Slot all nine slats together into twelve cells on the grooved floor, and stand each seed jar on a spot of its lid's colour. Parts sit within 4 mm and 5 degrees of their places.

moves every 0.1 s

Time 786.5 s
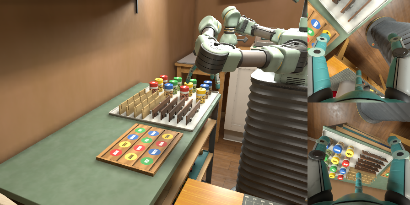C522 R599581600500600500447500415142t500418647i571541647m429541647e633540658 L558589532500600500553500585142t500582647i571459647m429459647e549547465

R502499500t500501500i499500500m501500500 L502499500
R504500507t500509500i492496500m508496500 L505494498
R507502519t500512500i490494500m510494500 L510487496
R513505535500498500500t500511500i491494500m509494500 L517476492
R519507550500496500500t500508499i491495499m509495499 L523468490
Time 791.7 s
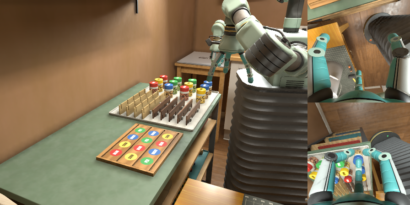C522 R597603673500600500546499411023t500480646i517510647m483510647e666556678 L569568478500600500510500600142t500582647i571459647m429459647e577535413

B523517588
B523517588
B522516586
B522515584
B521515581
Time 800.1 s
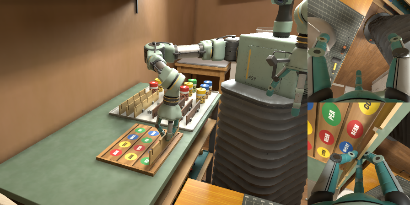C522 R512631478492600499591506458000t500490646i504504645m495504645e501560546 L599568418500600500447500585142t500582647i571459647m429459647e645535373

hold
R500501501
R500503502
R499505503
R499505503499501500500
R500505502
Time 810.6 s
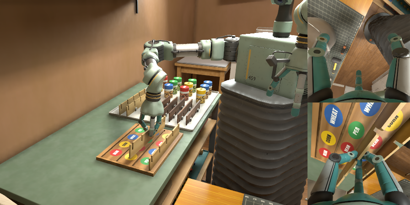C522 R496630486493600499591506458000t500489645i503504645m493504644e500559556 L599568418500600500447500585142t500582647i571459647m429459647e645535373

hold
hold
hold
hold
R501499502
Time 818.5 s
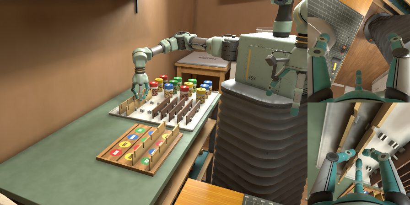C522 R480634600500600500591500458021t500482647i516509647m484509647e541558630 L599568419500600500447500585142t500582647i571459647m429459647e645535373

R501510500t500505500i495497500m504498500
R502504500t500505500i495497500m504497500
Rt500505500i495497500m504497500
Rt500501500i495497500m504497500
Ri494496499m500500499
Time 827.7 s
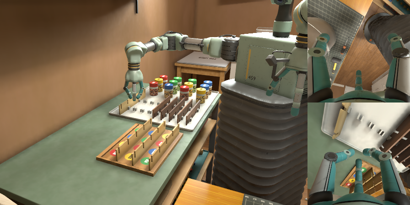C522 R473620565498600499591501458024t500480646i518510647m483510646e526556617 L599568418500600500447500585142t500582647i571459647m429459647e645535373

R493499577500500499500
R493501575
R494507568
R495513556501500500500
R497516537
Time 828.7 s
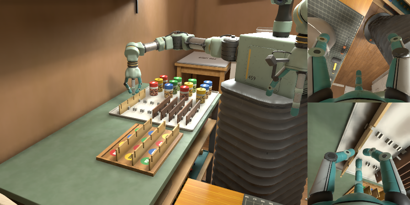C522 R469627605500600500591500458024t500480646i518510647m483510646e536557626 L599568418500600500447500585142t500582647i571459647m429459647e645535373

hold
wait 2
R501498499
R501498498
hold
hold
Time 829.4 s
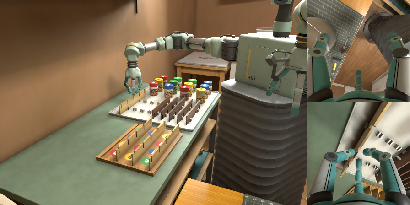C522 R469627605500600500591500458024t500480646i518510647m483510646e536557626 L599568419500600500447500585142t500582647i571459647m429459647e645535373

hold
R502504499
R502512499
R502519499
R501522500t500504500i496498500m503498500
R501521500t500505500i495497500m504498500
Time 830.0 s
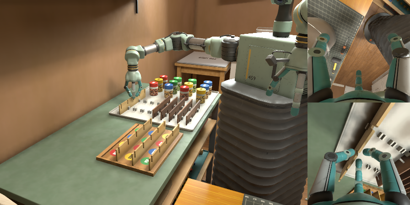C522 R469633605500600500591500458023t500481646i517510647m483509646e535558625 L599568419500600500447500585142t500582647i571459647m429459647e645535373

R501517500m504498500
R502510499t500505500i495497500m504498500
Rt500505500i495497500m504498500
Ri495497500m504498500
Rt500499500i495497500m504497500
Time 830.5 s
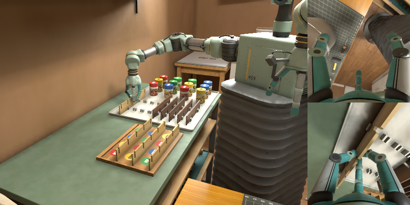C522 R469638604500600500591500458009t500487647i510506647m489507647e534559625 L599568419500600500447500585142t500582647i571459647m429459647e645535373

R501498500t500499500i494496499m500499500
Rt500502499i496497499m501499499
Rt500515493i485490489m515491490
Rt500526485i473483475m529483477
Rt500533476i466479462m535479465
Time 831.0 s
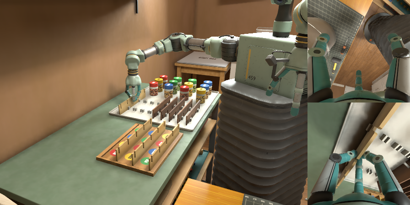C522 R469638605500600500591500458001t500488647i504504646m494504645e534559624 L599568419500600500447500585142t500582647i571459647m429459647e645535373

Rt500530479i469481467m531481469
Rt500524485i474484476m525485478
Rt500522486i476484478m524485480
hold
R501496500
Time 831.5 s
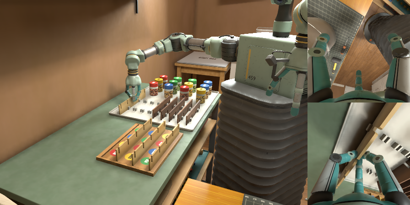C522 R469638604500600500591500458000t500489646i504504645m494504645e534559624 L599568419500600500447500585142t500582647i571459647m429459647e645535373

R501487500
R501474498
R501457491
R501446480t500524485i474483476m526484478
R500451461t500527482i471482471m529483473
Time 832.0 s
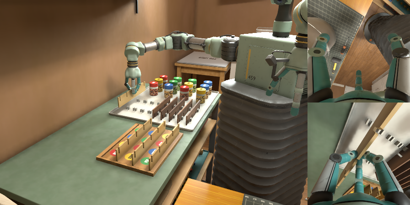C522 R469626602500600500591500458000t500489646i504504645m494504645e536557626 L599568419500600500447500585142t500582647i571459647m429459647e645535373

R498464443t500529479i468480467m531481469
R497481429500500501500t500530478i467479465m533480467e472495475 Le500500500
R497491425500500502500
R498497424
R499498424500500502500
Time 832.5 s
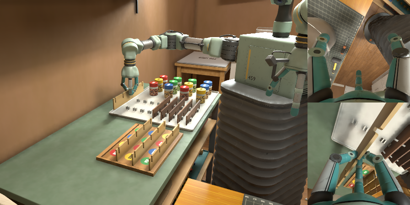C522 R467617570498600500591502458000t500490646i504504645m494504645e525555616 L599568418500600500447500585142t500582647i571459647m429459647e645535373

R498498423499500502500
R498498423499500503500
R498498423
R498498423499499503500
R498499424
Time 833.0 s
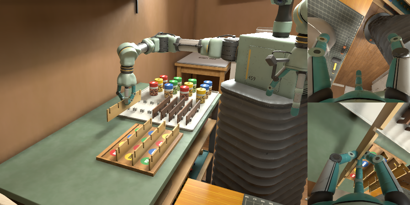C522 R466617539495600500591505458000t500490646i504504645m494504645e511555596 L599568418500600500447500585142t500582647i571459647m429459647e645535373

R498499424499500502500
R498503425499500502500
R498510428
R499523442
R499531459
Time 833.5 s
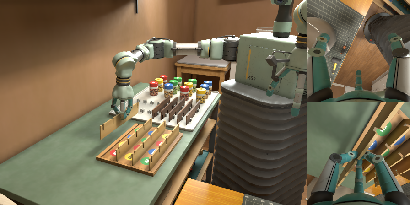C522 R464623504493600499591506459000t500490646i504504645m494504645e502558569 L599568418500600500447500585142t500582647i571459647m429459647e645535373

R500531478e497517474
R500522491e499512486
R501511499e500506495
Re500502498
R501500501
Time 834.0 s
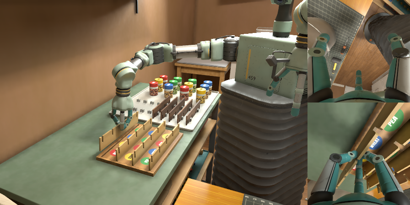C522 R464631500492600499591506458000t500490645i504504645m494504645e501563564 L599568418500600500447500585142t500582647i571459647m429459647e645535373

hold
hold
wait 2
R501498502
hold
hold
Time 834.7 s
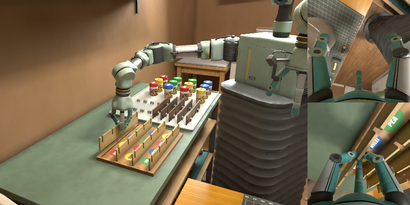C522 R464631501492600499591506459000t500490645i504504645m494504645e501563564 L599568418500600500447500585142t500582647i571459647m429459647e645535373

hold
R501499501
R502501501
R503503501
R503505500500500499500
R503505500
R503505500
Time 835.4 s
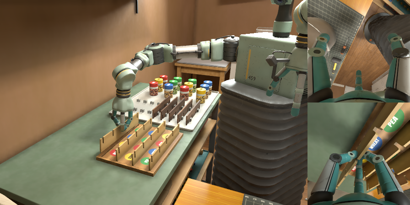C522 R465632501493600499591506458000t500490645i504504645m494504645e501564564 L599568418500600500447500585142t500582647i571459647m429459647e645535373

R503504500
R502503500
hold
R501500500500501500500
R501500501500502500500
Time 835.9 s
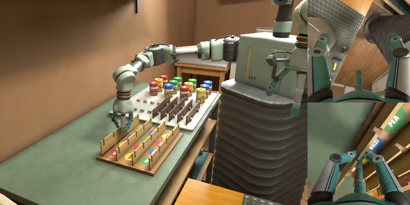C522 R465634500493600499591506459000t500490645i504504645m494504645e501565564 L599568418500600500447500585142t500582647i571459647m429459647e645535373

hold
R501500501500502500500
R502501502m532480467
R502502502500499500500
R502503502
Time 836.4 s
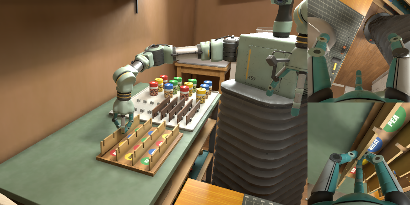C522 R465635501493600499590506457000t500490645i504504645m494504644e501565564 L599568418500600500447500585142t500582647i571459647m429459647e645535373

R501504502500498500500
R501504502
R501504502500499500500
R501503502
Rt500516491i481488485m519488486
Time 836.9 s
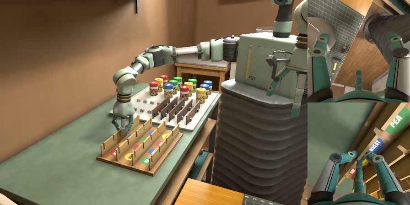C522 R465637501493600499591506459000t500490645i504504645m494504645e501567564 L599568418500600500447500585142t500582647i571459647m429459647e645535373

R501499502t500499500i499500500m501500500
Rt500499500i501501500m499501500
Rt500498500i502501500m498501500
Rt500499499
Ri501500499m499500499
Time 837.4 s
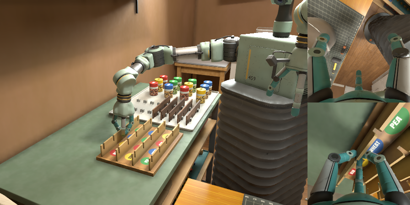C522 R465638501493600499591506459006t500486646i507506646m492506645e501567564 L599568418500600500447500585142t500582647i571459647m429459647e645535373

Rt500500499
hold
R501492500t500494500i509504500m493503501
R501481500t500492500i512505500
R504466505t500493501i509503501m493503502
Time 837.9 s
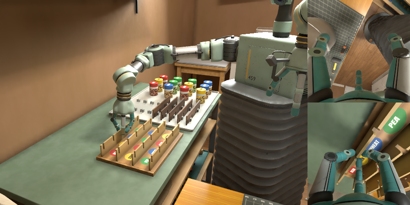C522 R465634501493600499591506459020t500480646i515510645m486509646e501565564 L599568418500600500447500585142t500582647i571459647m429459647e645535373

R508454514t500499501m496502501
R517455530
R526468548500500499500
R534485561m499500500
R536495567500500498500
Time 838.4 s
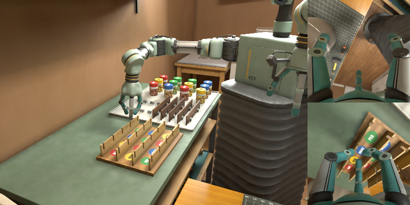C522 R475620518493600498591505459024t500480646i517510646m483510646e505557581 L599568418500600500447500585142t500582647i571459647m429459647e645535373

R537498568501500497500
R537499568
R538499568501500497500
R538499567501500497500
R538499568
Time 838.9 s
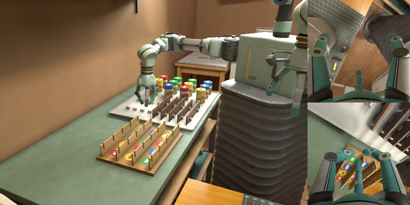C522 R489620545496600499591503459024t500480646i517510646m483510646e520557610 L599568418500600500447500585142t500582647i571459647m429459647e645535373

R538499567501501497500
R537499568
R537501567
R535506562501500498500
R531515553e553501529 Le499500500
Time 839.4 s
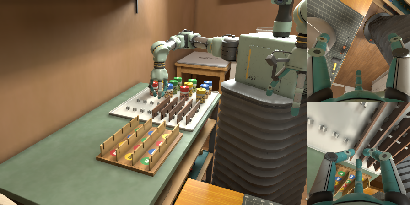C522 R506621575499600500591501458024t500480646i517510646m483510646e547556633 L599568419500600500447500585142t500582647i571459647m429459647e645535373

R522520538
R512520521500500500500
R505514508
R502507502
hold
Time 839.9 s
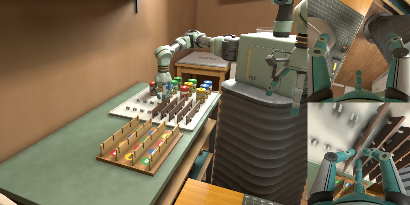C522 R511629585500600500591500458024t500480646i517510646m483510646e557557638 L599568418500600500447500585142t500582647i571459647m429459647e645535373

hold
hold
hold
hold
R500498499
hold
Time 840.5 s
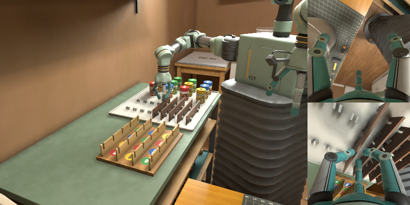C522 R511629586500600500591500458024t500480646i517510646m483510646e557557638 L599568418500600500447500585142t500582647i571459647m429459647e645535373

hold
hold
R501509500
R501519500t500504500i497498500m503498500
R501526500t500505500i496498500m504498500
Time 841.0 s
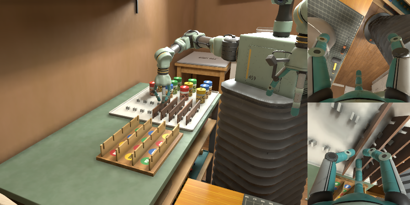C522 R511633585500600500591500458021t500482646i516509646m484509646e556557637 L599568418500600500447500585142t500582647i571459647m429459647e645535373

R501524500i496498500
R502516500t500505500i496498500m504498500
Rt500505500i496498500m504498500
Rt500505500i496498500m504498500
Rt500499500i496497500m502499500
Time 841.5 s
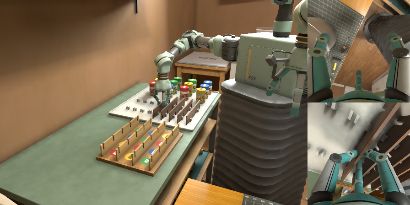C522 R511639585500600500591500458010t500488647i511507647m489507647e554557637 L599568418500600500447500585142t500582647i571459647m429459647e645535373

R501499500t500499500i496497500m499500500
Ri495496500
Ri497498500
Rt500514493i486491490m516491491
Rt500525484i473483476m530483477
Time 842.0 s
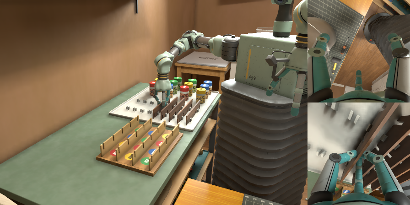C522 R511639585500600500591500458003t500488646i505505646m493505645e554557637 L599568418500600500447500585142t500582647i571459647m429459647e645535373

Rt500533476i467478463m536479465
Rt500531478i468479465m532480467
Rm532480468
hold
R501496500
R501487500
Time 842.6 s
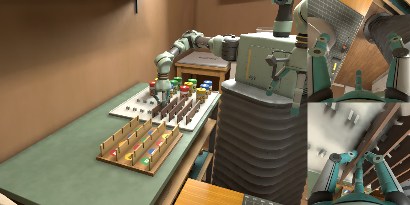C522 R511638585500600500591500458000t500489646i504505645m494505644e554557637 L599568418500600500447500585142t500582647i571459647m429459647e645535373

R501474499
R499456493
R497444484500499500500
R491447466500496500500
R486460449500492500500
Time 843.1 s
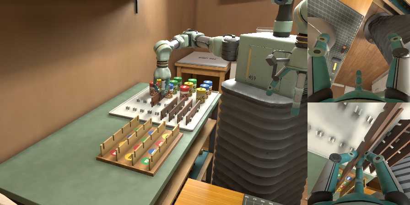C522 R509619578500600500592500460000t500489646i504505645m494505644e553556636 L599568419500600500447500585142t500582647i571459647m429459647e645535373

R483477439500485500500
R483489439500479500500
R485497444500474500500
R486499447500472501500
R487499448500472501500e457498457 Le500500500
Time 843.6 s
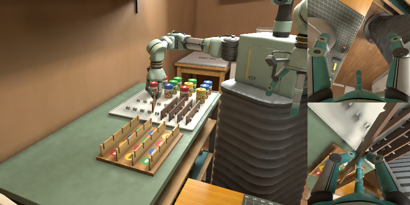C522 R502616555500600500599500489000t500489646i504505645m494505644e529557620 L599568418500600500447500585142t500582647i571459647m429459647e645535373

R487498448500472501500
R486498448500472501500
R485498448500472501500
R485498448499473501500
R486498448499473501500
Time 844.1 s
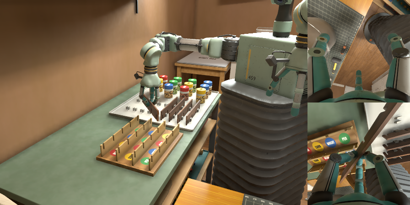C522 R494616529499600500593501536000t500489646i504505645m494505644e513555600 L599568418500600500447500585142t500582647i571459647m429459647e645535373

R486499448499473501500
R486499448500472501500
R486499448500472501500
R486498448499472501500
R486498449499473500500
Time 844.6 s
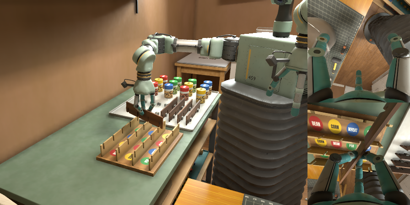C522 R488616506499600499570502572000t500489646i504505645m494505644e503554577 L599568418500600500447500585142t500582647i571459647m429459647e645535373

R485498448499473500500
R484498443499474501500
R482498438499477501500
R481499432499485501500
R480500431
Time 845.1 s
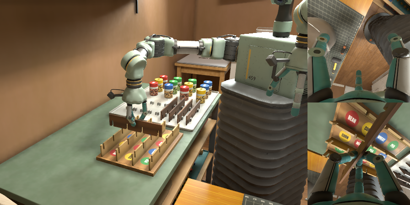C522 R479616478499600498542502591000t500489646i504505645m494505644e500552551 L599568418500600500447500585142t500582647i571459647m429459647e645535373

R483502436
R486503447
R491505465
R494506481
R498505494
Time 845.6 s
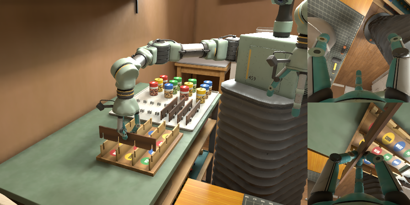C522 R474618459499600498542502591000t500489646i504505645m494505644e505554525 L599568418500600500447500585142t500582647i571459647m429459647e645535373

hold
hold
hold
hold
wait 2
R500499503
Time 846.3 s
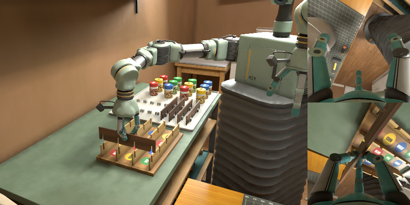C522 R474619459499600497542503591000t500489646i504505645m494505644e505554525 L599568418500600500447500585142t500582647i571459647m429459647e645535373

hold
hold
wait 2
R501501501
R501503501501499499500
R500505501
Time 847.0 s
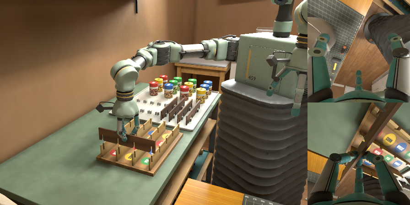C522 R474620459499600498541502591000t500489646i504505645m494505644e505555525 L599568418500600500447500585142t500582647i571459647m429459647e645535373

R500505502
R500505502
R501505502
R501505502
R501505501
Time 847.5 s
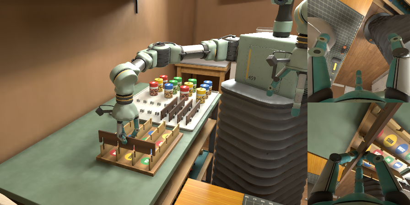C522 R473623459500600498541502591000t500489646i504505645m494505644e505556524 L599568418500600500447500585142t500582647i571459647m429459647e645535373

R501505501
R502505501
R501506502
R501505502500500500500
R501505502
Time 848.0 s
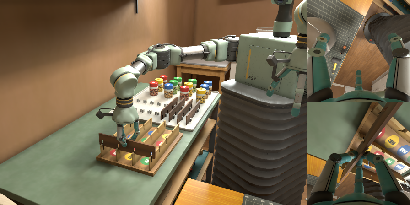C522 R473626459500600498541502591000t500489646i504505645m494505644e505558524 L599568418500600500447500585142t500582647i571459647m429459647e645535373

R501505501
R501505501
R501505501
R501505502
R501506502
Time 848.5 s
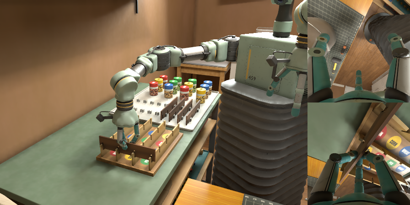C522 R474629459500600499541501591000t500489646i504505645m494505644e505560523 L599568418500600500447500585142t500582647i571459647m429459647e645535373

R501505502
R501505502
R501505502
R501505502
R501505502
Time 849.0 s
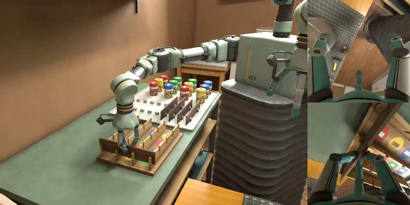C522 R474631459500600498541501591000t500489646i504505645m494505644e506562523 L599568418500600500447500585142t500582647i571459647m429459647e645535373

R501505502
R501506502
R501506502
R501506502
R501505502
